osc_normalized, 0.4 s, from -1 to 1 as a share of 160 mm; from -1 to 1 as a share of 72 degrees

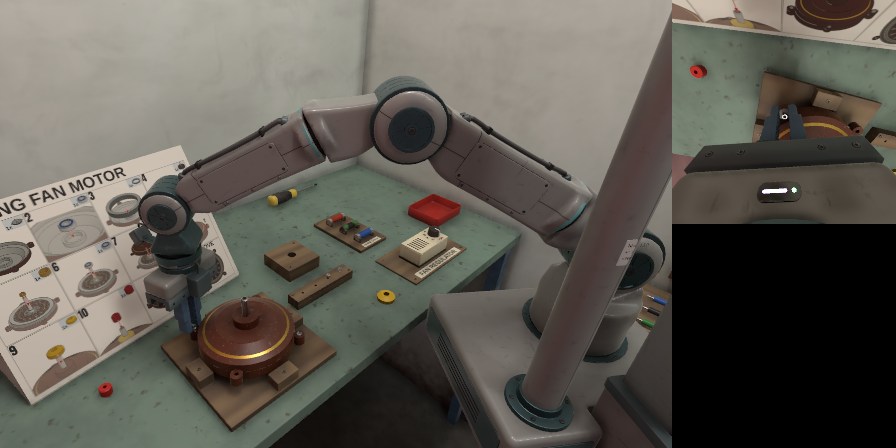R 159 650 65, -1 -1 -100, 83 -56 0, 12. Camera -415 515 590, 85 -16 -51, -16 -99 5

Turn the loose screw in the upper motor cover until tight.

[0.042, 0.037, -0.006, 0.000, 0.000, -0.224, 0.78]
